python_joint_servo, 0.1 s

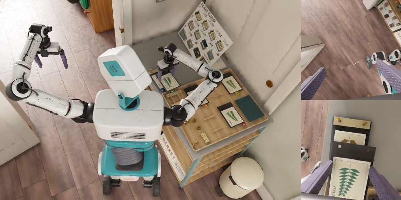R joints 94 46 -89 102 -86 93 27, 461 -211 72, -1 -1 -100, 49 -87 0, 91. L joints 11 134 4 98 136 -98 9, 324 433 313, 0 0 -100, 0 -100 0, 128. Torso joints 314. Base. Camera -583 -67 1476, 52 -3 -85, 2 -100 4
right.servo_j([1.641, 0.795, -1.561, 1.782, -1.508, 1.628, 0.472])
right.gripper.move(0.091)
left.servo_j([0.184, 2.338, 0.076, 1.706, 2.367, -1.713, 0.152])
left.gripper.move(0.128)
torso.move(0.314)
base.move(0.000, 0.000, 0.000)

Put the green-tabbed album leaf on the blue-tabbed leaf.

right.servo_j([1.634, 0.686, -1.556, 1.662, -1.519, 1.617, 0.452])
right.gripper.move(0.081)
left.servo_j([0.186, 2.338, 0.076, 1.707, 2.368, -1.713, 0.152])
